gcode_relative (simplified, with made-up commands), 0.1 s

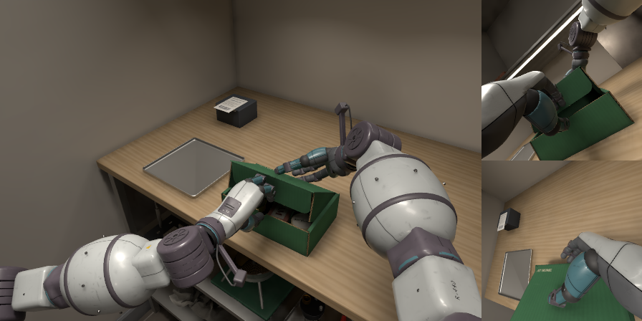R 843 19 109, -36 82 -45, 78 0 -62, 89, tips 23 3 153, 30 113 154, 6 111 154. L 702 13 102, 74 10 -66, -66 0 -75, 29, tips 21 -33 153, 30 -83 155, 6 -82 154. Base. Camera 188 -345 660, 64 52 -56, 60 -80 -5

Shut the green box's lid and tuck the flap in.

T1 G91 G1 X0.0 Y0.0 Z0.0 A0.0 B0.0 C0.0 S89.6
T2 G91 G1 X0.0 Y0.0 Z0.0 A0.0 B0.0 C0.0 S30.6
T2 M100 (middle) -0.5 -1.0 0.0
